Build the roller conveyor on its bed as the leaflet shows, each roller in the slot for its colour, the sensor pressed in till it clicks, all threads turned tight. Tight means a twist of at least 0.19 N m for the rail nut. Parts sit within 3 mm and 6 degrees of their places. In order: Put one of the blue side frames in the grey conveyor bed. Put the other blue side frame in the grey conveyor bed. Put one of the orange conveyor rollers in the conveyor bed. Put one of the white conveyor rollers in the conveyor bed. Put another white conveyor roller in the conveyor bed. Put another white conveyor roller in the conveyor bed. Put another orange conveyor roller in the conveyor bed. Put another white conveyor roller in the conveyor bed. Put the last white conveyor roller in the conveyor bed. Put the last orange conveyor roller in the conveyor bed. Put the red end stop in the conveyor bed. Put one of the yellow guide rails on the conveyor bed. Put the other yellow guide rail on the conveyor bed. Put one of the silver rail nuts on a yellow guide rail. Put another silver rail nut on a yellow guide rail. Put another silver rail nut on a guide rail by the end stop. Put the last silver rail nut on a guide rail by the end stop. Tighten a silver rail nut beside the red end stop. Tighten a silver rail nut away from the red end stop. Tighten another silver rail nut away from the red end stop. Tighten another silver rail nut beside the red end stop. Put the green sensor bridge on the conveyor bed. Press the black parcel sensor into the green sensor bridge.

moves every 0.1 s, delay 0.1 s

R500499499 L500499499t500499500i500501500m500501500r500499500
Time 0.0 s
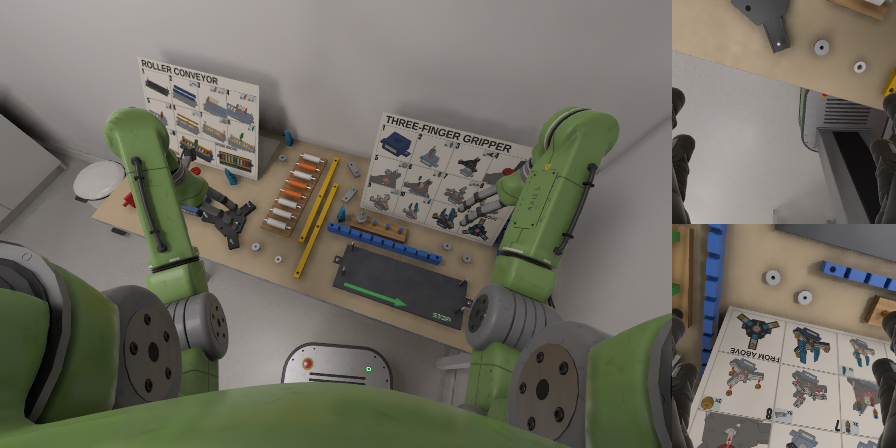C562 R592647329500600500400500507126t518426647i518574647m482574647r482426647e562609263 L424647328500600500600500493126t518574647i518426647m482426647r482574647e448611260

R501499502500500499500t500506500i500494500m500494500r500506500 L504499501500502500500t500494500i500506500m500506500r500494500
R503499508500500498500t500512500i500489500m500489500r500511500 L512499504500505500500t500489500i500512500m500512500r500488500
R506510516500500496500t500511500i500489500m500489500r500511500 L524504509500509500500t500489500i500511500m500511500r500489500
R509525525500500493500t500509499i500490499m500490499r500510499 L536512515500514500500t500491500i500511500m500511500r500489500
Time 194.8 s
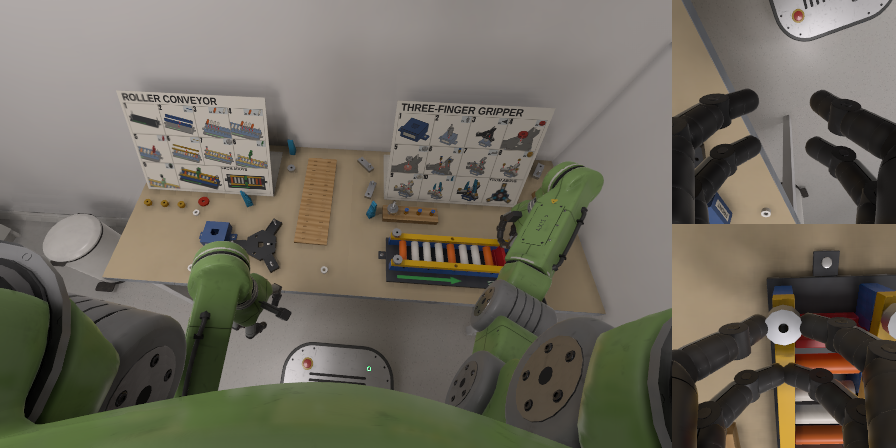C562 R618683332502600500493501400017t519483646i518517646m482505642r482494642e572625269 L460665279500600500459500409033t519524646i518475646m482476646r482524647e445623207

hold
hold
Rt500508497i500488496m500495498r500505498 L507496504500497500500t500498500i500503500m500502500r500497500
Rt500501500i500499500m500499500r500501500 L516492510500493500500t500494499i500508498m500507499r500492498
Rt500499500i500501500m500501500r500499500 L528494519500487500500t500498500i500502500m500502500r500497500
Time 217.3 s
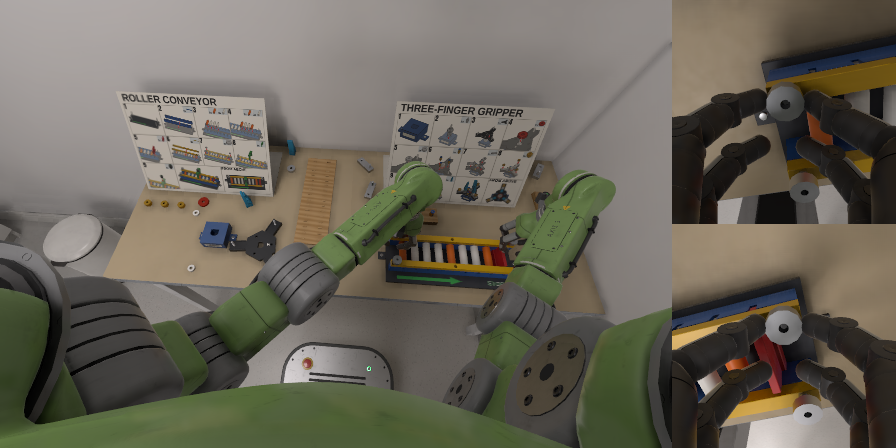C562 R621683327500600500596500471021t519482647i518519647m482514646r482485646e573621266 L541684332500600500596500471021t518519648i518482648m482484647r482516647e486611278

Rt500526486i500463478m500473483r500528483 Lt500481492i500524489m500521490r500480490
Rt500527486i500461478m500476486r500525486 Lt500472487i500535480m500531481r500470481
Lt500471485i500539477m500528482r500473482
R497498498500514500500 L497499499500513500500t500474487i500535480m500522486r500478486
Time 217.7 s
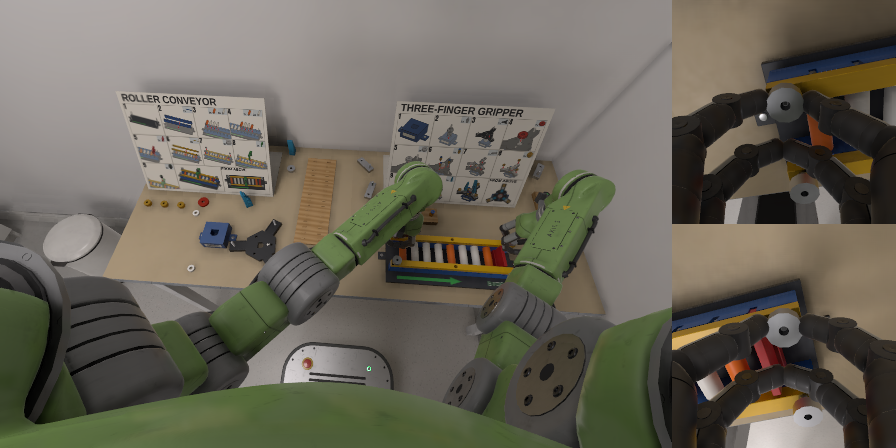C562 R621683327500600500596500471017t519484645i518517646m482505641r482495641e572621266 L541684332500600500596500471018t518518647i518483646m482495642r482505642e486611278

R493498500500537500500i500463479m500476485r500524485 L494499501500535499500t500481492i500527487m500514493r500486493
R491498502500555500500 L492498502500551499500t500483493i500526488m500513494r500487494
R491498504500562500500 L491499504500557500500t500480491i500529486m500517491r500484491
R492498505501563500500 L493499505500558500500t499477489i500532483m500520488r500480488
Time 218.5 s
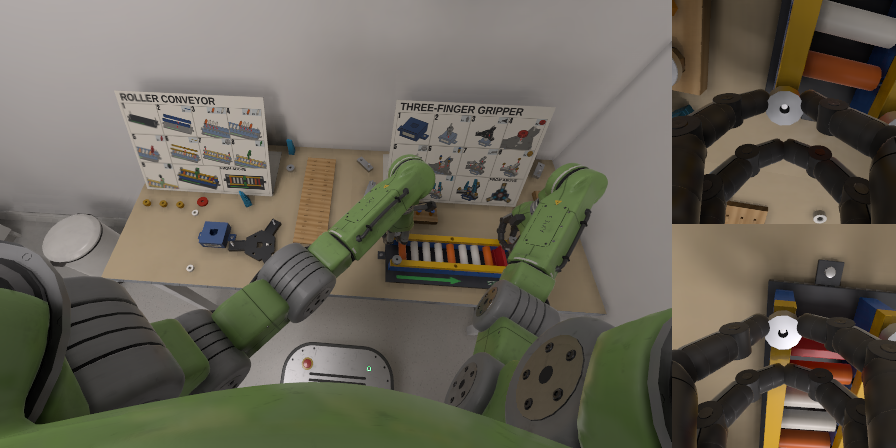C562 R618682331500600500494500400016t519484645i518516646m482505642r482495642e572624268 L538683336500600500503500400017t519516646i518484646m482495642r482505642e484615280

R501498508500563500500 L501499508500558500500
R503498507500563500500 L503499507500559500500i500534481m500521487r500478487
R505498506501563500500 L504498506500558500500
R506498504501562500500 L505498505500558500500
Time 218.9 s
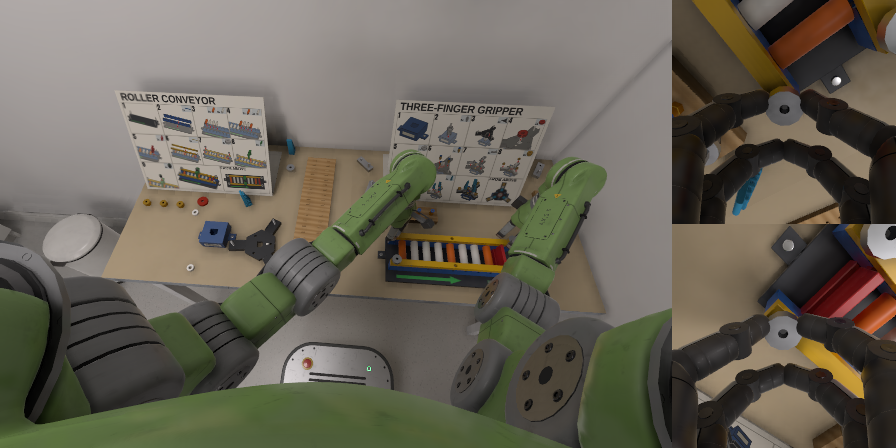C562 R619682335500600499418500442015t519484645i518516646m482505642r482495642e574626273 L539683340500600500427500431016t519516646i518484646m482495642r482505642e486616283

R507498503500563500500 L506499503500558500500
R508498501500563500500 L507499502500558500500
R508498499500563499500 L508498500500559500500
R508498497500562499500 L507498498500559499500
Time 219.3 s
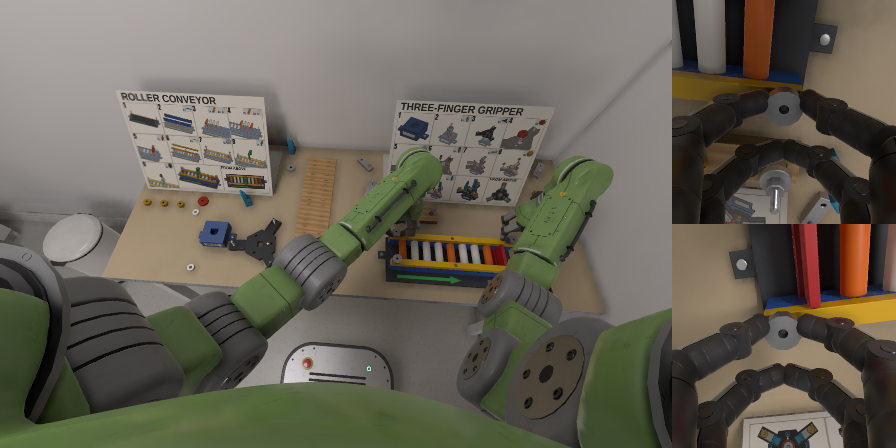C562 R623683336499600499404500528015t519484645i518516646m482505642r482495642e577627274 L542683341499600499400499507016t519516646i518484646m482495642r482505642e489616285

R507498495501562499500 L507498496500558499500
R506498493501563499500 L506498495501558500500
R504498492500563500500 L506498494501558500500
R503498491500562500500 L504498493500558500500t499478489i501534481r500479487
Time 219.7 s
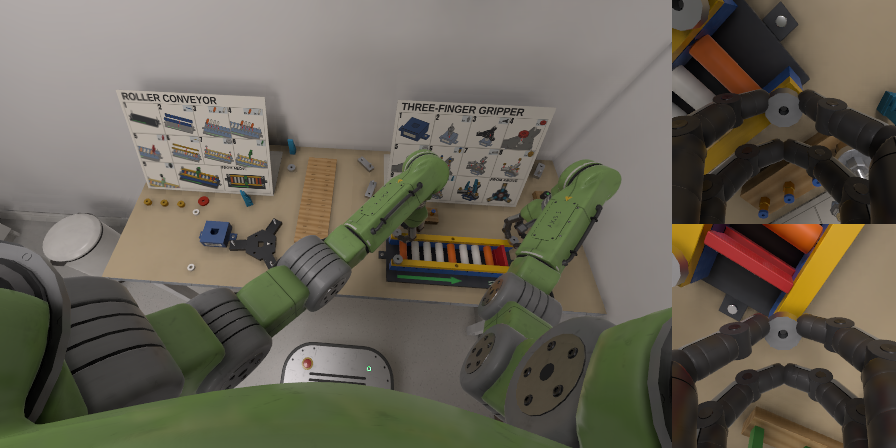C562 R625683334500600500451500587015t519484645i518516645m482505642r482495642e578629273 L545683339500600499431500572016t519515646i518484646m482495642r482505642e491618285

R501498490500562499500e500502498 L503498491500558499500e499510496
R499498490500563499500i501464479e497504494 L501498491500558499500e499507497
R497498490500563500500i501464479e498502497 L499498490500558499500e497510494
R495498491500563500500t499525487i501464479 L498498490500558500500
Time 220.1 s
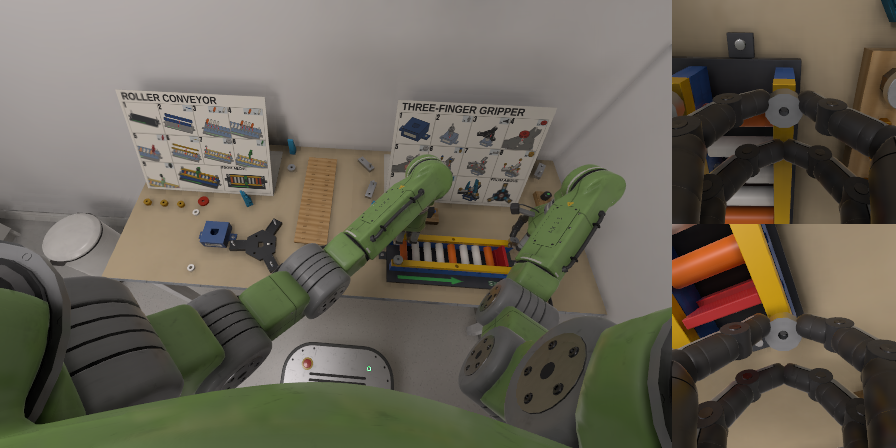C562 R626682329500600500547500588015t519485645i518515645m482505642r482495642e577631270 L546683336500600500518500598015t519515646i518484646m482495642r482505642e491621282

R493498492500563499500i501464479 L496498491500558500500i501534481
R494498493500549499500i502464478 L494498491500558499500i501534482
R497498494500525500500i502464478 L493498492500558499500i501534482
R499498495500508500500i502464479 L494498493500546500500i501534482
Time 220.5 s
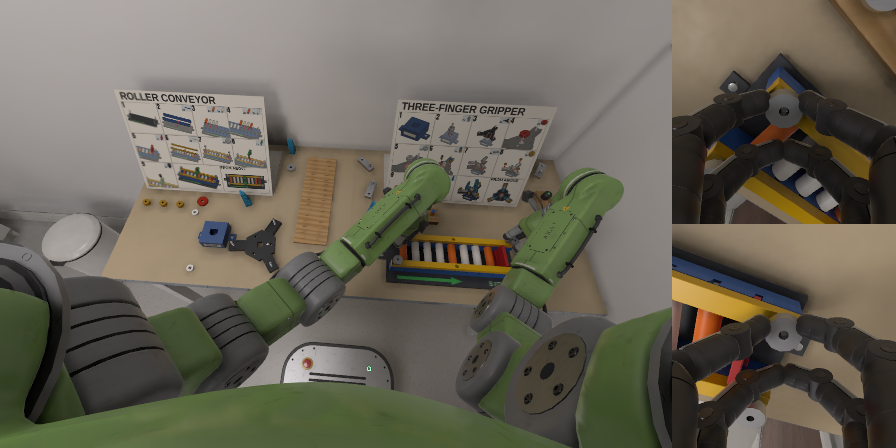C562 R623682327500600500595500531015t519485645i518515646m482505642r482495642e575633267 L544683333499600500579501562015t519515646i518484646m482495642r482505642e488625279

Ri502464479 L497498495500524500500i501533482
Ri502464479 Li501533482
Ri502464479 L499498495i501533481
Ri502464479 Li501533481
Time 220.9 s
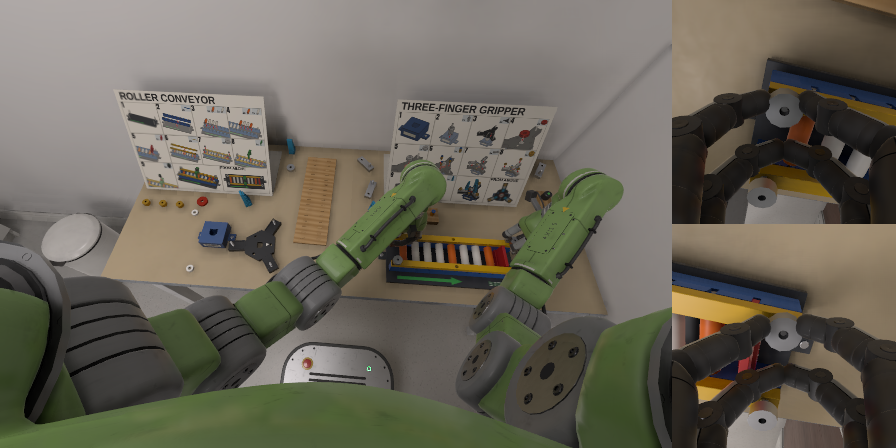C562 R623682327500600500598500518015t519485645i518515646m482505642r482495642e575633267 L543682332500600500599500514015t519516646i518484646m482495642r482505642e487626277

Ri502464479 Li501533482
R499498498i502464479 L499498498i502533482
Ri502464479 Li502533482
R499498497i502464479 L499498497i502533481
Ri502464478 Li502533481
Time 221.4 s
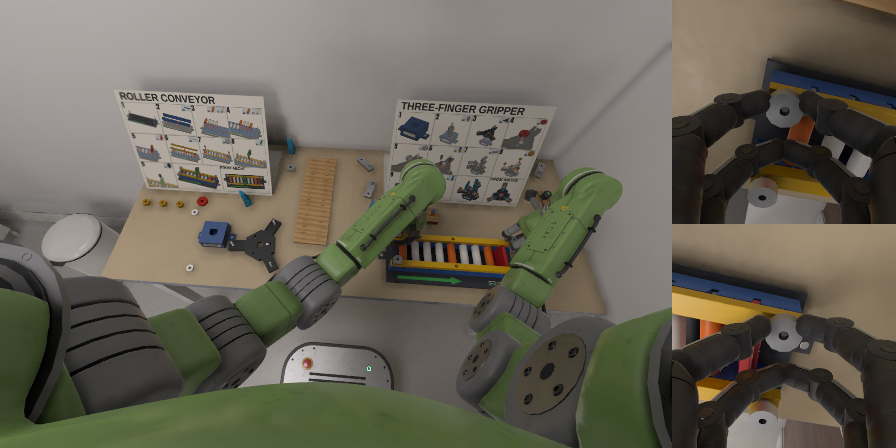C562 R622682328500600500598500518014t519485645i518515645m482505642r482495642e575633268 L542682332500600500599500514015t519516646i518484646m482495642r482505642e487626278

Rt500516493i501477489m500484491r500516491 Lt500486494i501521491m500513493r500486493
Rt500503499i500496499m500497499r500503499 Lt500498499i500504499m500503499r500497499
Rt500499500i500501500m500501500r500499500 Lt500501500i500499500m500499500r500501500
Rt500499500i500501500m500502500r500498500 Lt500501500i500499500m500498500r500502500
Rt500498500i500500499m500502500r500498500 Lt500501500i500498500m500498500r500502500
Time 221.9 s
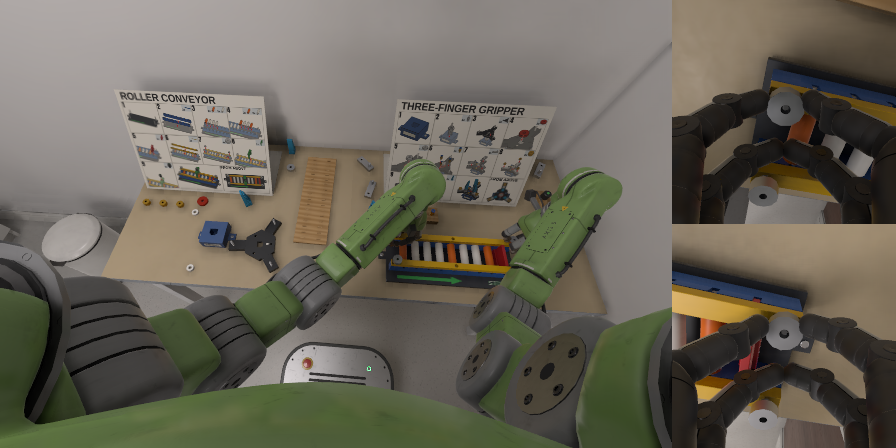C562 R622682328500600500598500518019t519483646i518518646m482506642r482493643e575633268 L542682332500600500599500514020t519519647i518483647m482493643r482507643e487626278

Rt500498500i500501500m500502500r500498500 Lt500501500i500498500m500498500r500502500
Rt500494500i500504500m500510502r500490502 Lt499505499i500494499m500490501r500510501
Rt500494500i500505500m500512503r500489503 Lt499506500i500495500m500488503r500512503
Rt500496501m500511503r500489503 Lt500504500i500497500m500489503r500511503
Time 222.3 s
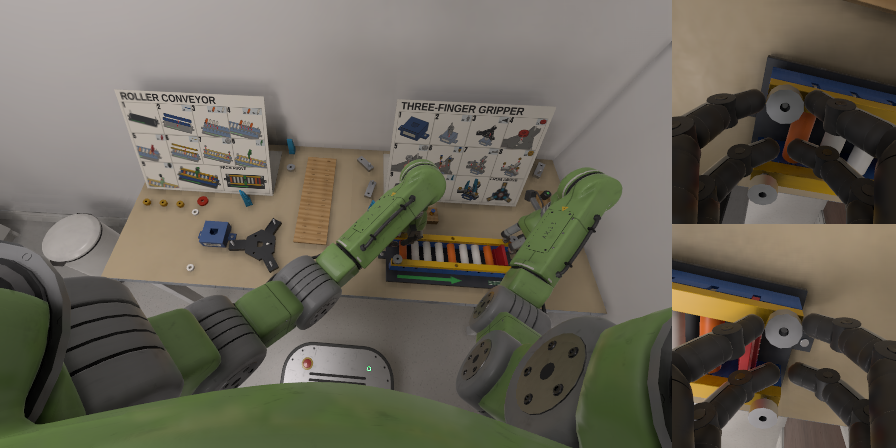C562 R623682328500600500598500518027t519478646i518521646m482513643r482487644e575633268 L543682332500600500599500514028t519522646i518478646m482487644r482513644e487626279

Rt500500501i500502500m500508502r500493502 Lt500500501m500493502r500507502
R500499499500491500500 L500499500500491500500t500499500m500496501r500504501
R504499499500468500500m500503501r500498501 L504499499500468500500
R507499500500448500500 L507499500500448500500m500498500r500502500
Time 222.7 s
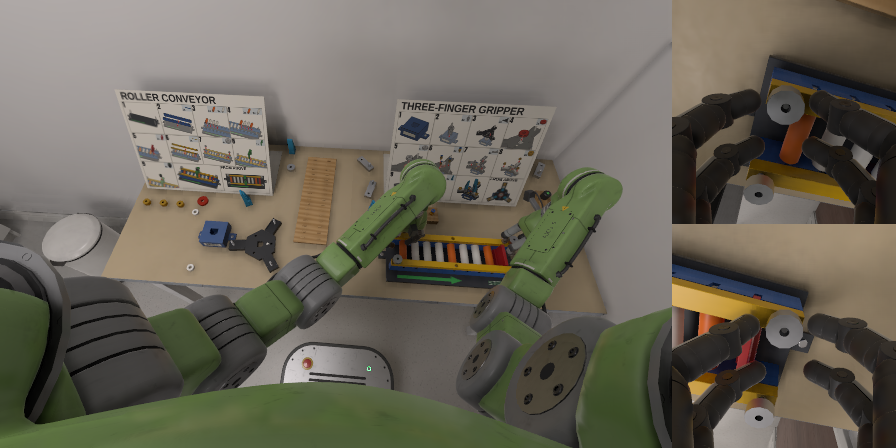C562 R623682328500600500596500528031t519477647i518524646m482522646r482478646e575633268 L543682333500600500597500524031t518524647i518477646m482478646r482522646e487626279

R507499502500440500500r500499500 L507500503500440500500m500499500
R506498505500439500500 L506499505501438500500
R503498508500438500500 L504499507501438500500
R502498509500438500500t500499500 L502499508500438500500
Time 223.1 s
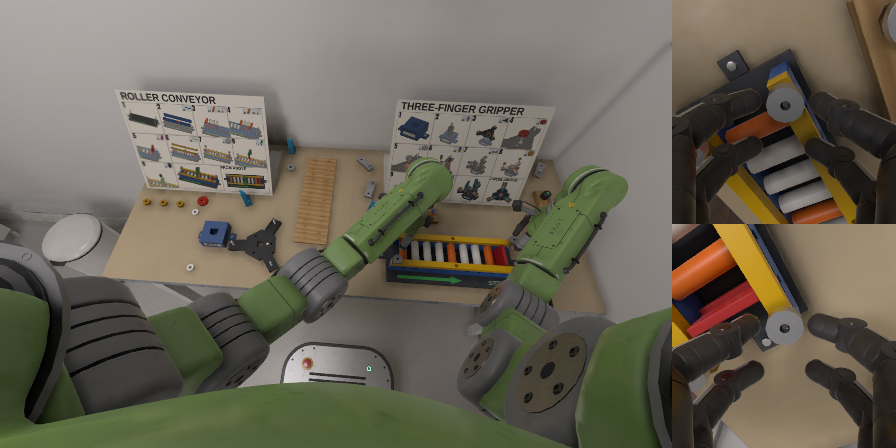C562 R626682330500600500542500591031t519477647i518524646m482523646r482477647e577630270 L546682334499600500544500590031t518524646i518477646m482477646r482523646e490622281

R499499508500438500500 L499499509500438499500
R497499508501438500500 L497499508500438500500
R495499507501439500500 L495499508500439500500
R494499506500439500500 L494499507501438500500
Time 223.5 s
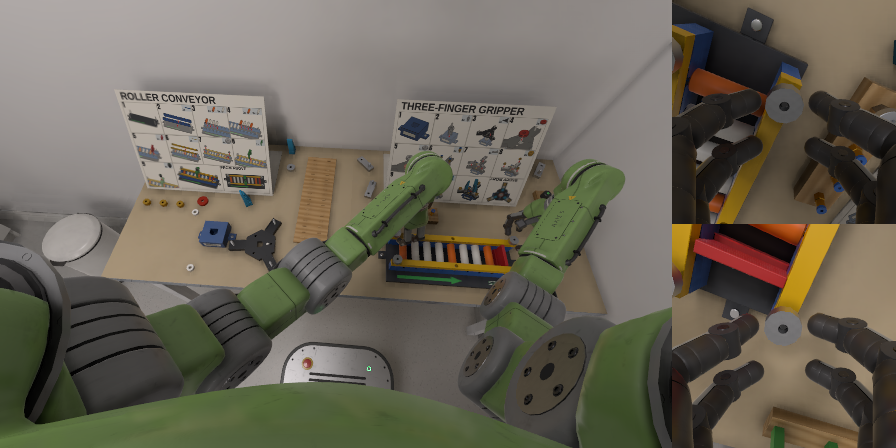C562 R626682333500600500455500589032t519476647i518524646m482523646r482477646e578627273 L546683338499600499458500591031t518524646i518477646m482477646r482524646e491618283

R492499505500439499500 L492499505501438500500e498499503
R491499504500439500500e498498501 L491499503500439500500e497498502
R490498502500438500500 L490499502500438500500
R490498500500438500500 L490499500500438500500
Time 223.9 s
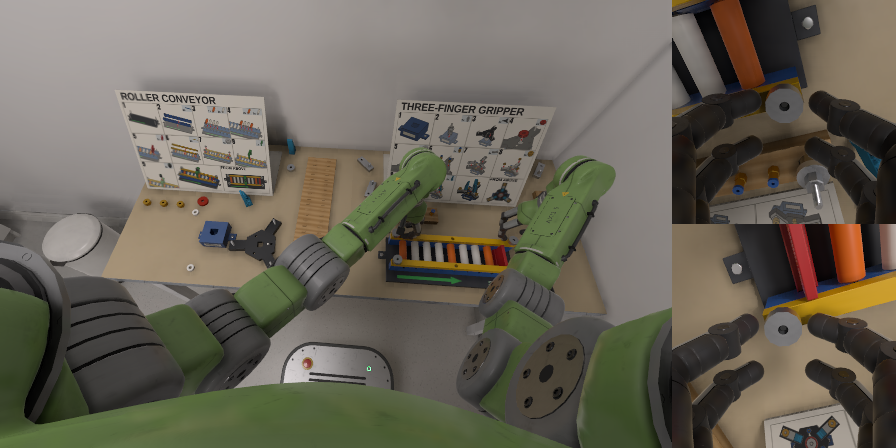C562 R623682335500600500405500532032t519476647i518524646m482523646r482477646e577626274 L544683340499600500406500535031t518524646i518477646m482477646r482524646e490617285

R489499497500438500500 L489499497500438500500
R490499495500438500500 L490499496500438499500
R491499493501439500500 L491499494500438500500
R493499492501439500500 L493499492500439500500
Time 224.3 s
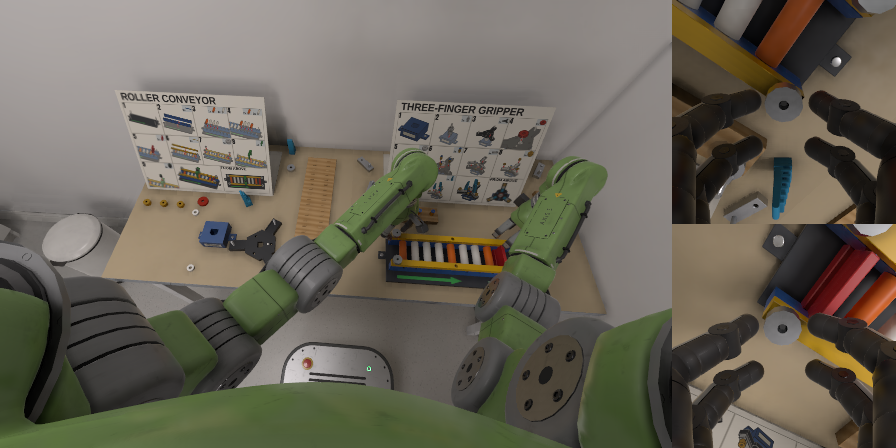C562 R620682335500600499416500446032t519476647i518524646m482523646r482477646e575625272 L540683340500600500414500448031t518524646i518477646m482477646r482524646e487615283

R495499491500438500500 L495499491500438500500
R497499491500439500500 L496500490500438500500
R499499490500439500500e499498497 L498500490500438500500e497498494
R501499490500439500500e500501498 L500499490500439500500e499498495
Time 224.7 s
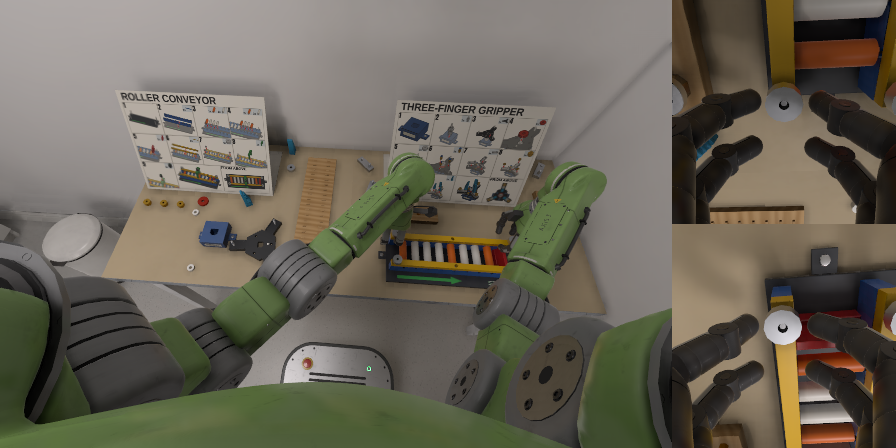C562 R618682331500600500499500400032t519476647i518524646m482523646r482477646e573624269 L538683336500600500498500400031t518524646i518477646m482477646r482524646e485613281

R502499490500438500500 L502499490500439500500
R503499491500438500500 L504499491500438500500
R505499493500438500500 L506499493500438500500
R506499495500447500500 L506499495500447500500
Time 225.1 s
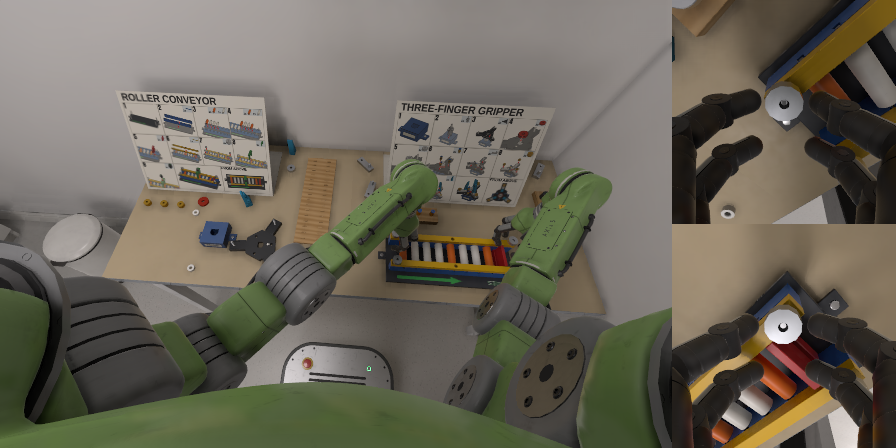C562 R619683328500600500577500437032t519476647i518524646m482523646r482477646e572624267 L539683333500600500576500435031t518524646i518477646m482477646r482524646e485612278

R503499497500471500500 L503500497500470500500
hold
R499499499500499499500
hold
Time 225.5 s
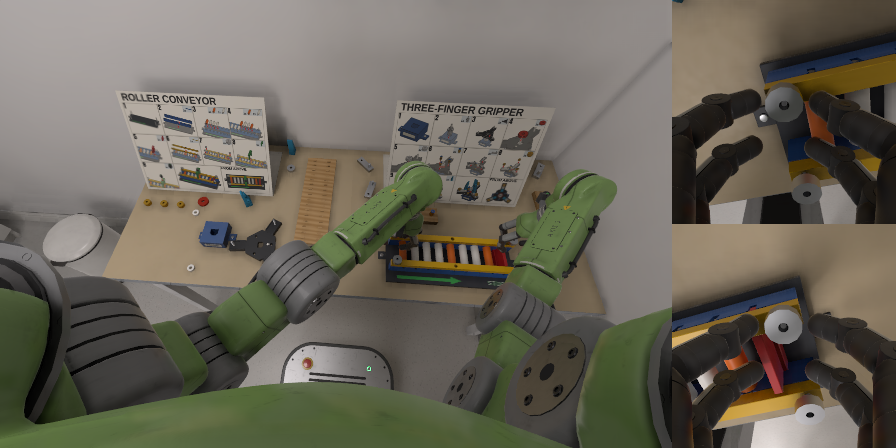C562 R621683327500600500595500469032t519476647i518524646m482523646r482477646e573622267 L541683332500600500595500468031t518524646i518477646m482477646r482524646e486609278

hold
Rt500505500i500497501m500496500r500504500 Lt500496500i500504500m500504500r500496500
Rt500511500i500491501m500490500r500510500 L499499499t500491500i500510500m500509500r500490500
Rt500503499i500497499m500497499r500503499 Lt500498499i500504499m500503499r500497499
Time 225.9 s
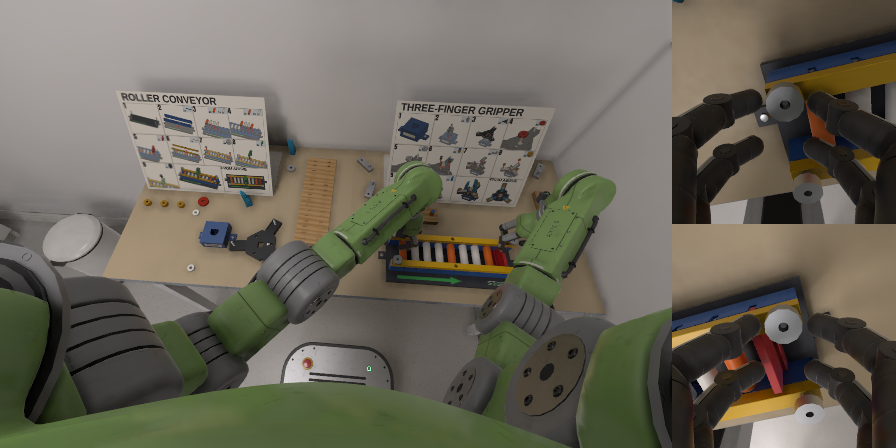C562 R621683327500600500595500469027t519479647i518522647m482521647r482479647e573622266 L541683332500600500595500468026t518521646i518479646m482479646r482522646e486610278

Rt500510496i500485495m500485495r500515495 Lt500490497i500515495m500515495r500485495
Rt500519491i500473487m500474487r500526487 Lt500480491i500528486m500527487r500474487
Rt500527486i500463479m500466480r500534480 Lt500473487i500537479m500534480r500466480
R498498500501509500500i500465480m500476485r500524485 L498499500500509500500m500524486r500476486
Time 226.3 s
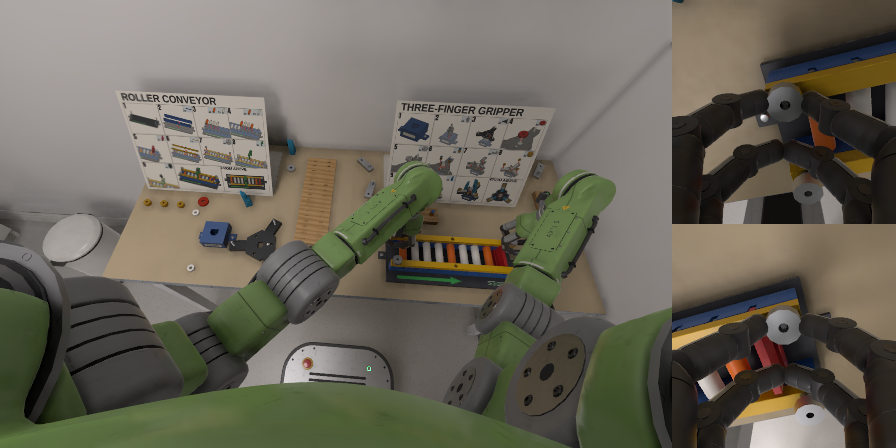C562 R621683327500600500595500469017t519483646i518517646m482505641r482495641e573623266 L541683332500600500595500468017t518517646i518484646m482495641r482506641e486610278

R495498502501532500500t500527486i500464479m500475485r500524485 L495499502500532500500t500473487i500537479m500524486r500476486
R493498504500552500500 L492498504500552500500
R493498506500560500500 L492499506500561500500m500524485
R494498507500562500500 L494499507500562500500
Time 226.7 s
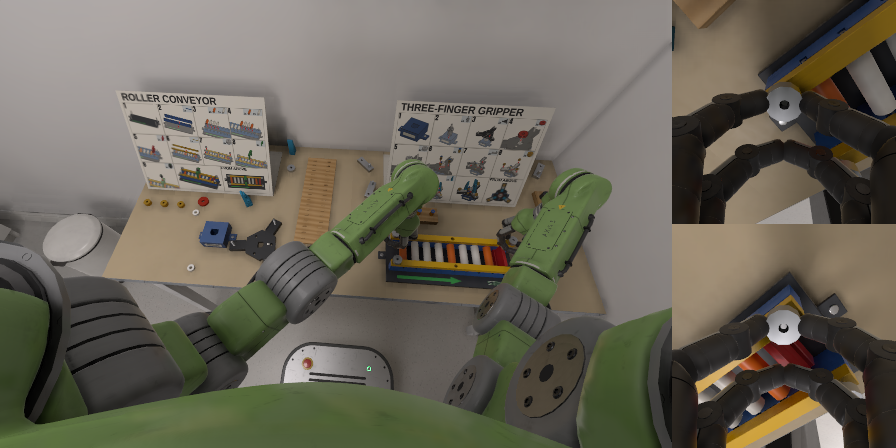C562 R619683329500600500568500427017t519484646i518517646m482505641r482495641e572624267 L539683334500600500567500425016t518516646i518484646m482495642r482505641e485611279

R496498508500562500500 L496499508500562499500
R498498508500562500500 L498499508500562499500
R500498508500562499500 L500499508501562500500
R502498507500562499500e502501505 L502499508501561500500e505507508
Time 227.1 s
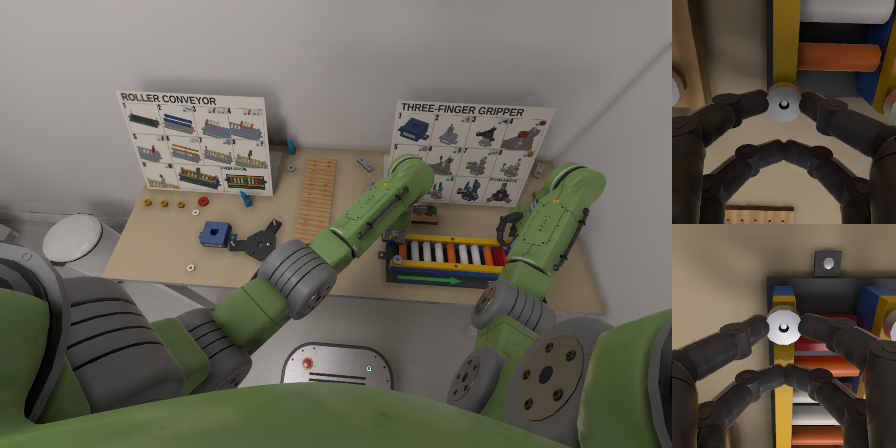C562 R618683332500600500485500401017t519484646i518517646m482505641r482495641e573626269 L538683337500600499483499401016t518516646i518483646m482495642r482505641e485613280

R504498506500562499500 L504499507500562500500
R506498505500562500500 L506499505500562500500
R507498503500561500500 L507499504500562500500
R508498501500561500500 L508499502500562499500
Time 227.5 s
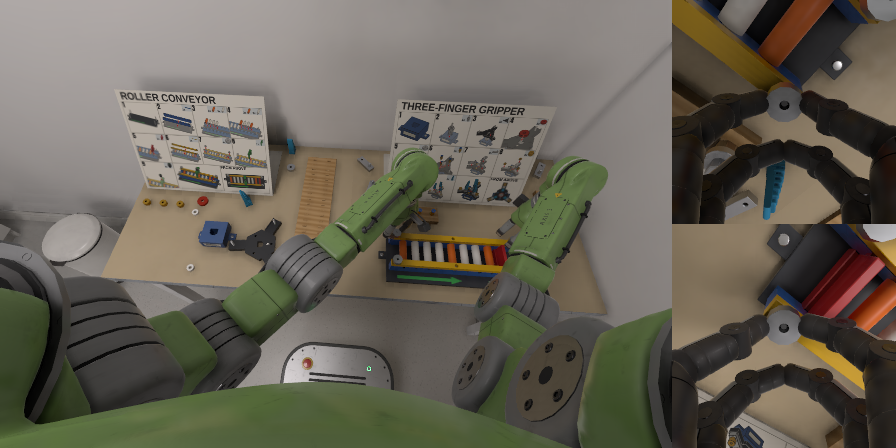C562 R620682335500600500414499449017t519484646i518517646m482505641r482495641e575626272 L540683340499600500413499452016t518516646i518483646m482495642r482505641e487614283

R508498499500562499500 L508498499500562499500
R508498497500562499500 L508498497500562500500
R507498495500562500500 L508499495501562500500
R506498494500562500500 L507499493500562500500
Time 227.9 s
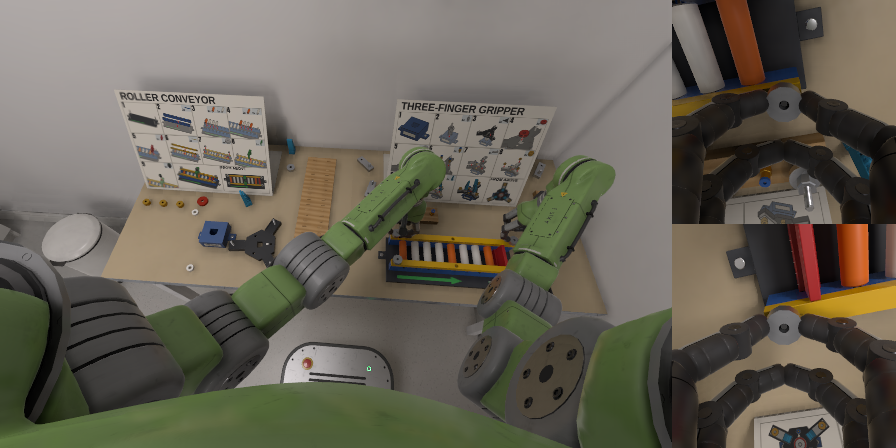C562 R624682335500600500406500535017t519484646i518517646m482505641r482495641e577627273 L544683340499600499408499538016t518516646i518483646m482495642r482505641e490615284

R505498492500562500500 L505499492500562499500
R503498491500562500500 L504499491500562499500
R502498490500562500500 L502499489500562500500
R500498490500562500500 L500499489500562500500
